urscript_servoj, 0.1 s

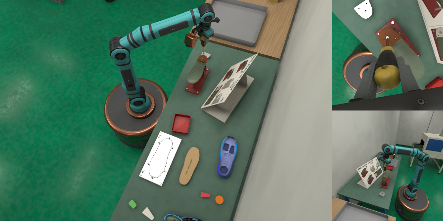R joints -28 -4 83 -1 101 150, 535 253 332, -1 -2 -100, 85 -53 0, 31. Base. Camera 750 -811 1588, -21 38 -90, 95 31 -9
servoj([-0.4935, -0.0630, 1.4550, -0.0088, 1.7655, 2.6169])
rq_move(183)
set_base([0.000, 0.000, 0.0000])

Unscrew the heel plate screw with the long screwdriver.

servoj([-0.4930, -0.0695, 1.4823, -0.0067, 1.7435, 2.6198])
rq_move(205)
